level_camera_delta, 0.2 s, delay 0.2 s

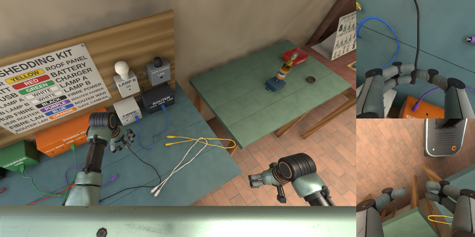R 338 739 146, 0 100 0, -100 0 0, 37, tips 0 -27 130, 12 26 131, -12 26 131. L -245 762 323, 7 100 5, -67 8 -73, 4, tips 0 9 127, 12 -10 130, -12 -15 128. Base. Head 0 58. Camera 817, 0 85 52, 100 0 0

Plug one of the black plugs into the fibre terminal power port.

R500500500500500500499t500500500i500500500m500500500 L516517578502537498496t500485489i500517490m500513494 B500500500 E499499
